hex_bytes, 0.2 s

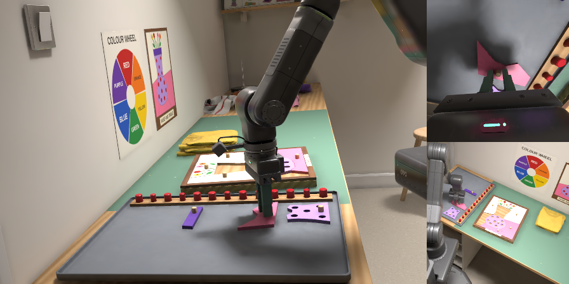R 73 389 992, 0 100 0, -19 0 98, 21. Base. Camera 420, -2 23 97, 99 10 0

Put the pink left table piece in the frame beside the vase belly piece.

7FE808832800800800CF5800800800
